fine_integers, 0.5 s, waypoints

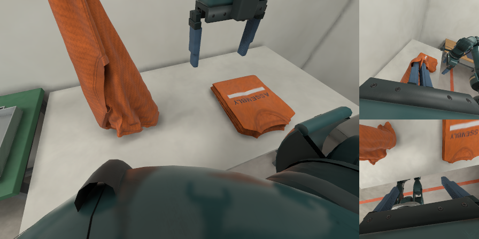R 352 -223 1214, 0 0 -100, 0 -100 0, 110. L 520 42 1438, 23 -88 -41, -97 -25 0, 5. Base. Head -22 52. Camera 99 -28 1379, 57 -23 -79, -37 -93 0
35152,-22325,121394,31409,-2,-8,11000,52039,4197,143825,17309,-13437,11199,544,0,0,0,-3842,9086

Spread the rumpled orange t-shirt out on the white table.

35152,-22338,121422,31414,-1,-3,11000,51861,3390,154740,16501,-12184,12534,0,20,-7,-2,-3825,9064
